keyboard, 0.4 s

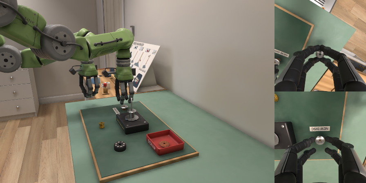R -57 304 806, 0 100 0, -37 0 93, 26, tips 18 -21 147, 18 21 147, -18 21 147, -18 -21 147. L -227 306 879, 0 100 0, -74 0 68, 0, tips 19 4 146, 18 -7 146, -18 -7 146, -18 4 146. Base. Camera 369, 0 32 95, 100 0 0

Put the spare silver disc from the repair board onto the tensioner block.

R> f20
